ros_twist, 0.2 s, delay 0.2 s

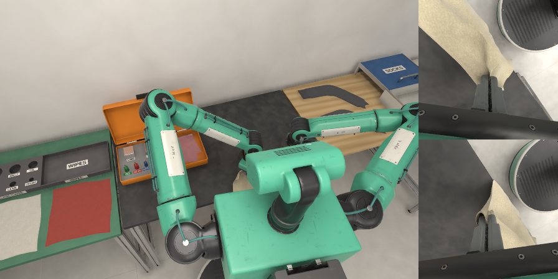R 423 -229 131, -1 0 -100, -96 29 1, 2. L 395 -35 128, 0 0 -100, -76 65 0, 2. Base. Camera -170 224 1142, 60 -10 -79, -17 -98 0

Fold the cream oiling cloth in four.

right_twist: {linear: {x: 0.198, y: 0.027, z: -0.070}, angular: {x: -0.03, y: 0.02, z: -0.64}}
right_gripper: {position: 0.000}
left_twist: {linear: {x: 0.180, y: 0.025, z: -0.075}, angular: {x: -0.01, y: 0.00, z: 0.13}}
left_gripper: {position: 0.000}
cmd_vel: {linear: {x: 0.000, y: 0.000}, angular: {z: 0.00}}
